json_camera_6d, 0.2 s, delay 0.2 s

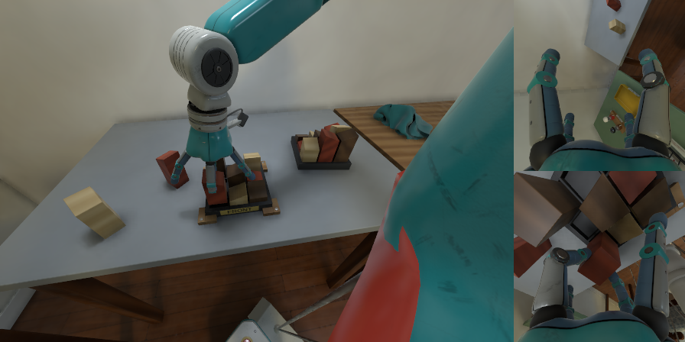R -93 16 364, -12 74 66, 16 67 -72, 36, tips 0 -24 122, 84 0 118, 0 25 122, -75 0 122. L -416 137 -202, -8 -20 98, 92 36 15, 126, tips 0 73 123, 73 0 123, 0 -73 123, -73 0 123. Base. Head -46 43. Camera 356, 0 -73 -68
{"right": {"position": [-0.093, 0.016, 0.364], "rotation": [0.980, -0.023, 0.198, 0.162, 0.674, -0.721], "gripper": 0.036, "thumb": [0.000, -0.024, 0.122], "index": [0.084, 0.000, 0.118], "middle": [0.000, 0.025, 0.122], "ring": [-0.075, 0.000, 0.122]}, "left": {"position": [-0.416, 0.137, -0.202], "rotation": [0.378, -0.913, -0.154, 0.922, 0.356, 0.153], "gripper": 0.126, "thumb": [0.000, 0.073, 0.123], "index": [0.073, 0.000, 0.123], "middle": [0.000, -0.073, 0.123], "ring": [-0.073, 0.000, 0.123]}, "base": [0.000, 0.000, 0.000], "head": [-0.799, 0.749]}

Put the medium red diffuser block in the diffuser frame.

{"right": {"position": [-0.094, 0.020, 0.367], "rotation": [0.980, -0.023, 0.198, 0.162, 0.675, -0.720], "gripper": 0.021, "thumb": [0.000, -0.005, 0.113], "index": [0.085, 0.000, 0.118], "middle": [0.000, -0.003, 0.107], "ring": [-0.075, 0.000, 0.122]}, "left": {"position": [-0.416, 0.137, -0.202], "rotation": [0.378, -0.913, -0.154, 0.922, 0.356, 0.153], "gripper": 0.126, "thumb": [0.000, 0.073, 0.123], "index": [0.073, 0.000, 0.123], "middle": [0.000, -0.073, 0.123], "ring": [-0.073, 0.000, 0.123]}, "base": [0.000, 0.000, 0.000], "head": [-0.799, 0.749]}
